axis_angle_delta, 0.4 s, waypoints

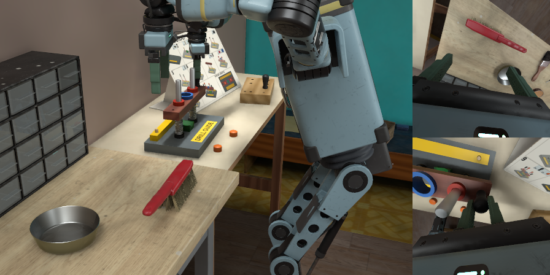R 406 -277 206, 0 0 -100, 22 -98 0, 27. L 408 438 404, 0 0 -100, 0 100 0, 110. Base. Camera 181 1633 786, 9 -91 -40, -99 -10 0

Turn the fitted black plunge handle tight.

right position: 0.0 0.0 -0.2; rotation: 0.00 0.00 -1.00 49.4; gripper: 0.0
left position: 0.0 0.0 0.0; rotation: 0.83 -0.35 -0.43 0.1
base: 0.0 0.0 0.0
